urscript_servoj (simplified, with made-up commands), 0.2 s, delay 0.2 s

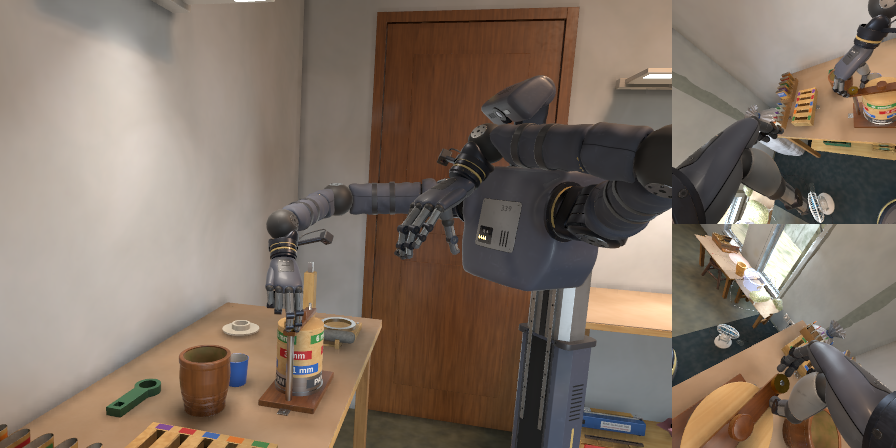R joints 85 35 -95 80 111 -52 -40, 575 -88 189, -1 0 -100, 24 97 0, 38, tips 15 20 124, 24 73 125, 7 73 125, -10 40 66, -21 39 60. L joints 116 50 -88 136 81 -90 85, 400 143 382, 0 0 -100, -100 0 0, 96, tips 15 12 123, 21 -106 124, 4 -106 125, -13 -107 122, -28 -104 102. Torso joints 747. Base. Camera 914 846 528, -42 -90 -12, -91 42 4
right: servoj([1.4884, 0.6091, -1.6611, 1.3989, 1.9452, -0.9023, -0.7015])
right: rq_move(155)
right: set_thumb([0.015, 0.020, 0.124])
right: set_index([0.024, 0.073, 0.125])
right: set_middle([0.007, 0.073, 0.125])
right: set_ring([-0.010, 0.040, 0.066])
right: set_little([-0.021, 0.039, 0.060])
left: servoj([2.0181, 0.8773, -1.5391, 2.3666, 1.4060, -1.5775, 1.4881])
left: rq_move(0)
left: set_thumb([0.015, 0.012, 0.123])
left: set_index([0.021, -0.106, 0.124])
left: set_middle([0.004, -0.106, 0.125])
left: set_ring([-0.013, -0.107, 0.122])
left: set_little([-0.028, -0.104, 0.102])
set_torso([0.747])
set_base([0.000, 0.000, 0.0000])

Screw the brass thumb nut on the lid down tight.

right: servoj([1.4212, 0.3443, -1.5064, 0.9121, 2.1037, -1.5041, -1.5863])
right: rq_move(154)
set_base([0.000, 0.000, -0.0004])
